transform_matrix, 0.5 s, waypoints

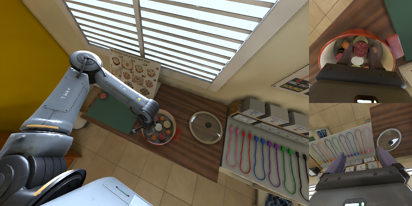R 413 -490 1196, 0 0 -100, 0 100 0, 94. L 321 131 868, 0 0 -100, 66 75 0, 47. Base. Head 29 64. Camera 214 30 1556, 38 21 -90, 48 -88 0
right matrix: -1.000 0.000 0.001 0.413 0.000 1.000 0.000 -0.490 -0.001 0.000 -1.000 1.196; gripper: 0.094
left matrix: -0.748 0.663 -0.005 0.321 0.663 0.748 0.004 0.131 0.006 0.000 -1.000 0.868; gripper: 0.047
base: 0.000 0.000 0.000
head: 0.499 1.117

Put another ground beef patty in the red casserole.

right matrix: -1.000 0.000 0.001 0.413 0.000 1.000 0.001 -0.490 -0.001 0.001 -1.000 1.196
left matrix: -0.749 0.663 -0.001 0.322 0.663 0.749 0.002 0.131 0.002 0.000 -1.000 0.827; gripper: 0.062
